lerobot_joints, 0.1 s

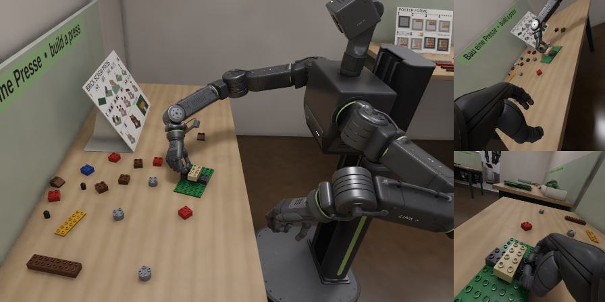R joints 74 18 -90 58 125 -60 -38, 541 16 35, -42 18 -89, 33 94 3, 1, tips 15 29 89, 16 48 90, 5 37 61, -8 33 55, -18 33 50. L joints 101 118 -88 122 111 -71 -32, 311 440 202, 0 0 -100, -82 57 0, 40, tips 12 -13 104, 20 -65 105, 6 -65 105, -9 -34 56, -18 -33 50. Torso joints 615. Base. Camera 520 915 737, -10 -82 -56, -99 7 8
{"right_j1.pos": 73.7, "right_j2.pos": 17.9, "right_j3.pos": -89.5, "right_j4.pos": 58.2, "right_j5.pos": 124.8, "right_j6.pos": -59.7, "right_j7.pos": -38.1, "right_grip.pos": 1, "right_thumb_x.pos": 15.1, "right_thumb_y.pos": 28.7, "right_thumb_z.pos": 89.0, "right_index_x.pos": 16.0, "right_index_y.pos": 47.7, "right_index_z.pos": 90.2, "right_middle_x.pos": 5.1, "right_middle_y.pos": 36.6, "right_middle_z.pos": 60.9, "right_ring_x.pos": -8.1, "right_ring_y.pos": 33.4, "right_ring_z.pos": 54.7, "right_little_x.pos": -17.6, "right_little_y.pos": 32.9, "right_little_z.pos": 49.5, "left_j1.pos": 101.3, "left_j2.pos": 118.4, "left_j3.pos": -87.7, "left_j4.pos": 122.1, "left_j5.pos": 111.0, "left_j6.pos": -71.4, "left_j7.pos": -31.8, "left_grip.pos": 50, "left_thumb_x.pos": 12.4, "left_thumb_y.pos": -12.9, "left_thumb_z.pos": 104.1, "left_index_x.pos": 20.1, "left_index_y.pos": -65.5, "left_index_z.pos": 104.9, "left_middle_x.pos": 5.8, "left_middle_y.pos": -65.3, "left_middle_z.pos": 104.6, "left_ring_x.pos": -8.7, "left_ring_y.pos": -34.0, "left_ring_z.pos": 55.5, "left_little_x.pos": -18.0, "left_little_y.pos": -32.6, "left_little_z.pos": 49.6, "t1.pos": 615.1, "forward.pos": 0.0, "left.pos": 0.0, "turn_left.pos": 0.0}

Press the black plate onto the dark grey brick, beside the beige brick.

{"right_j1.pos": 72.9, "right_j2.pos": 17.5, "right_j3.pos": -89.4, "right_j4.pos": 57.2, "right_j5.pos": 124.7, "right_j6.pos": -59.6, "right_j7.pos": -39.0, "right_grip.pos": 5, "right_thumb_x.pos": 14.9, "right_thumb_y.pos": 27.3, "right_thumb_z.pos": 90.2, "right_index_x.pos": 15.1, "right_index_y.pos": 51.1, "right_index_z.pos": 91.5, "right_middle_x.pos": 5.0, "right_middle_y.pos": 36.6, "right_middle_z.pos": 61.9, "right_ring_x.pos": -8.3, "right_ring_y.pos": 33.5, "right_ring_z.pos": 55.6, "right_little_x.pos": -17.5, "right_little_y.pos": 33.0, "right_little_z.pos": 50.5, "left_j1.pos": 101.3, "left_j2.pos": 118.3, "left_j3.pos": -87.8, "left_j4.pos": 122.0, "left_j5.pos": 110.9, "left_j6.pos": -71.4, "left_j7.pos": -31.8, "left_grip.pos": 49, "left_thumb_x.pos": 12.4, "left_thumb_y.pos": -12.8, "left_thumb_z.pos": 104.1, "left_index_x.pos": 20.0, "left_index_y.pos": -65.6, "left_index_z.pos": 104.9, "left_middle_x.pos": 5.8, "left_middle_y.pos": -65.4, "left_middle_z.pos": 104.6, "left_ring_x.pos": -8.7, "left_ring_y.pos": -34.0, "left_ring_z.pos": 55.6, "left_little_x.pos": -17.5, "left_little_y.pos": -32.5, "left_little_z.pos": 49.0, "t1.pos": 615.1, "forward.pos": -0.1, "left.pos": 0.2, "turn_left.pos": 0.0}
